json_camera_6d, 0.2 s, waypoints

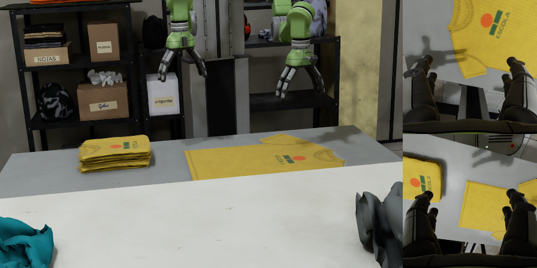R -65 -202 1898, 5 95 29, 93 -15 32, 126, tips 18 -74 147, 18 74 147, -18 74 147, -18 -74 147. L 333 -140 1867, 5 95 29, -93 15 -32, 126, tips 18 74 147, 18 -74 147, -18 -74 147, -18 74 147. Base. Camera 628, -5 -96 -29
{"right": {"position": [-0.065, -0.202, 1.898], "rotation": [-0.352, -0.259, 0.900, 0.935, -0.147, 0.324], "gripper": 0.126, "thumb": [0.018, -0.074, 0.147], "index": [0.018, 0.074, 0.147], "middle": [-0.018, 0.074, 0.147], "ring": [-0.018, -0.074, 0.147]}, "left": {"position": [0.333, -0.140, 1.867], "rotation": [0.352, 0.259, -0.899, -0.935, 0.146, -0.324], "gripper": 0.126, "thumb": [0.018, 0.074, 0.147], "index": [0.018, -0.074, 0.147], "middle": [-0.018, -0.074, 0.147], "ring": [-0.018, 0.074, 0.147]}, "base": [0.000, 0.000, 0.000]}

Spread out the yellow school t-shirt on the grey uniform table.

{"right": {"position": [-0.065, -0.200, 1.897], "rotation": [-0.352, -0.260, 0.899, 0.935, -0.148, 0.323], "gripper": 0.126, "thumb": [0.018, -0.074, 0.147], "index": [0.018, 0.074, 0.147], "middle": [-0.018, 0.074, 0.147], "ring": [-0.018, -0.074, 0.147]}, "left": {"position": [0.333, -0.139, 1.866], "rotation": [0.352, 0.260, -0.899, -0.935, 0.148, -0.324], "gripper": 0.126, "thumb": [0.018, 0.074, 0.147], "index": [0.018, -0.074, 0.147], "middle": [-0.018, -0.074, 0.147], "ring": [-0.018, 0.074, 0.147]}, "base": [0.028, -0.004, -0.104]}
